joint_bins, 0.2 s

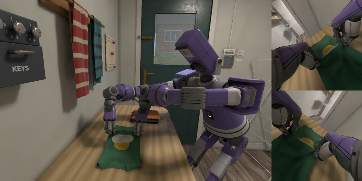R joints 107 27 -61 56 96 -72 -45, 658 -108 64, -3 7 -100, 39 92 5, 1, tips 16 42 122, 22 58 126, 4 59 125, -12 52 122. L joints 126 1 -100 87 63 -107 137, 545 -44 65, 12 -2 -99, -62 -79 -5, 0, tips 15 -42 123, 20 -57 126, 4 -57 125, -13 -50 122. Torso joints 337. Base. Camera 863 583 449, -43 -88 -21, -90 43 2

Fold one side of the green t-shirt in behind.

130 130 124 129 131 130 130 0 128 128 128 128 128 128 128 128 128 128 128 128 133 127 122 128 134 133 130 0 128 128 128 128 128 128 128 128 128 128 128 128 129 128 128 128
